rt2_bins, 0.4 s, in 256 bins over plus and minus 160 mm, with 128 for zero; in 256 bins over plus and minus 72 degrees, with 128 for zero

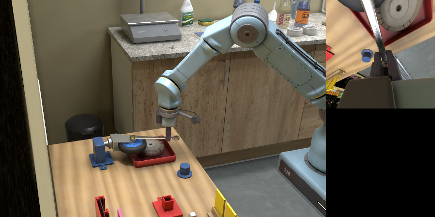R 516 -279 101, 1 -2 -100, -37 -93 1, 12. Base. Camera 903 829 795, -28 -85 -45, -95 31 2

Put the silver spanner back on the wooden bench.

0 124 120 128 128 128 136 255 128 128 128
